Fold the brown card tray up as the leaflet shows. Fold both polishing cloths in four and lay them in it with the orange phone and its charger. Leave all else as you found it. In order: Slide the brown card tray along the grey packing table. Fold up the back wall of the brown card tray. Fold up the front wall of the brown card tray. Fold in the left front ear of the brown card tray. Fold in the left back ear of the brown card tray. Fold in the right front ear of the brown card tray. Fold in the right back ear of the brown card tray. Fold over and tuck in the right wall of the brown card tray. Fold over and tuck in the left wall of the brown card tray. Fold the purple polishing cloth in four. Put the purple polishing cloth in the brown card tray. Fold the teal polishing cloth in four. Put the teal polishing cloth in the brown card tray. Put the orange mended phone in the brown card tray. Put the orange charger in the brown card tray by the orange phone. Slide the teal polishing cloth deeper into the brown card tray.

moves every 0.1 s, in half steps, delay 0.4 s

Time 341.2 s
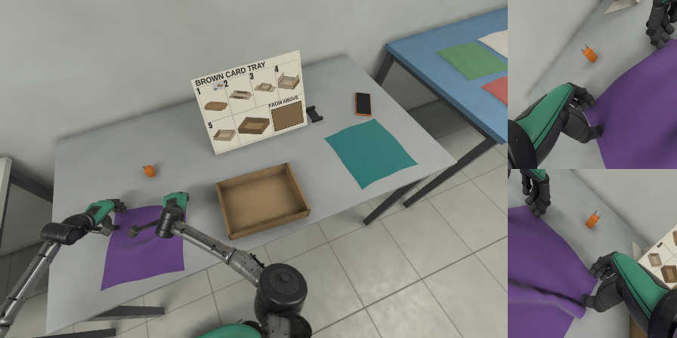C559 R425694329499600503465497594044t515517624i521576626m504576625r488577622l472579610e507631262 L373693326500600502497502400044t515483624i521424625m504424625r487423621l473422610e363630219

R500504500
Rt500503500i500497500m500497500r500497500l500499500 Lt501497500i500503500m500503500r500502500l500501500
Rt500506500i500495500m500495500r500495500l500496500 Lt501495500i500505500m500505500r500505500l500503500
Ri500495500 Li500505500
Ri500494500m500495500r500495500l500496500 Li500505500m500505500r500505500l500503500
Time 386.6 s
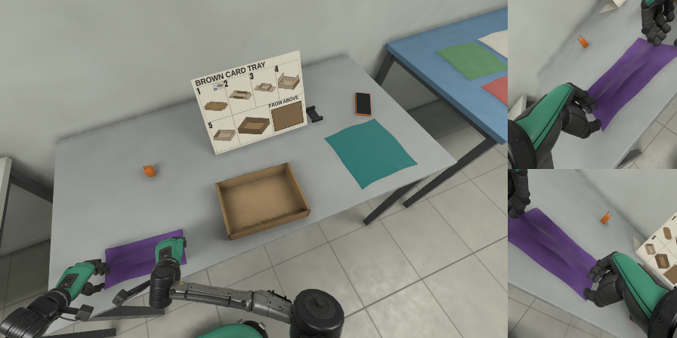C559 R430687291499600503462497593019t515530624i521564625m504564625r487564622l473567609e525636250 L378687277500600502504503400020t515470624i521436626m504436625r487435622l472433609e342642175

R505520498t502516494i500492497 L505518498500496500500
R503520497500504500500t501510496m500497499 L505518498500496500500
R503518499500504500500t499487504i500506502m500501501 L503518497500496500500
R503514499500504500500e497500501 L503516499500496500500
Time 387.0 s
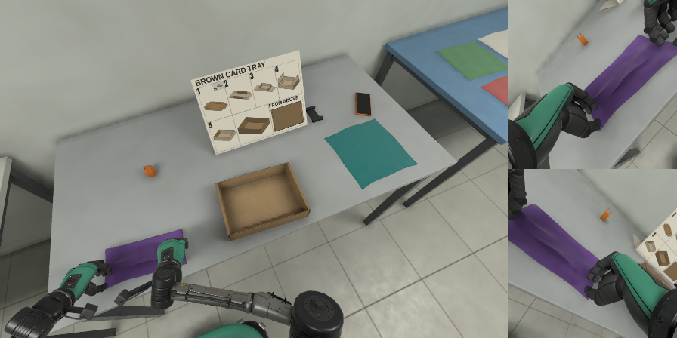C559 R431690291499600503465497594008t516539622i521560624m504563624r488563622l473565609e525637249 L379690277500600502507502400018t515470624i521437625m504437625r487436622l473435609e343643175

R503512499500504500500i500505502 L503514499500496500500
R502506501m500501501
Rt499495502
Rt499493502
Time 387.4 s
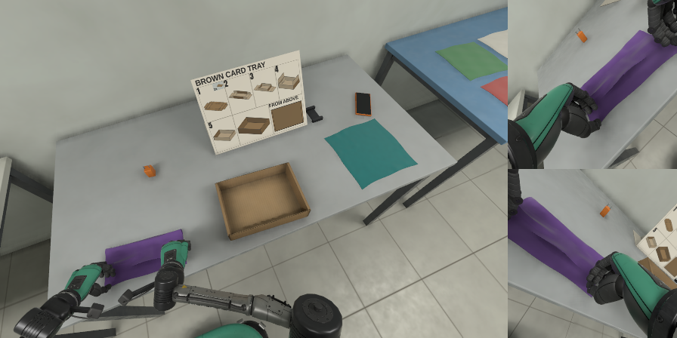C559 R431694290499600503468497595010t516537623i521561624m504561625r488563622l473565609e524638248 L380693277500600502510502400018t515470624i521437625m504437625r487436622l473435609e345645174

hold
Rt499497501i500498500m500498500r500496500l500497500 Lt501498500i500503500m500502500r500503500l500502500
Rt499500501i500496500m500495500r500494500l500495500 Lt501496500i500505500m500505500r500506500l500504500
Rt500501501r500494500l500495500 Li500505500
Ri500496500m500495500r500494500l500495500 Lt501495500i500506500m500505500r500506500l500504500
Rt500502501i500496500m500495500r500494500l500495500 Lt501495500i500506500m500505500r500506500l500504500
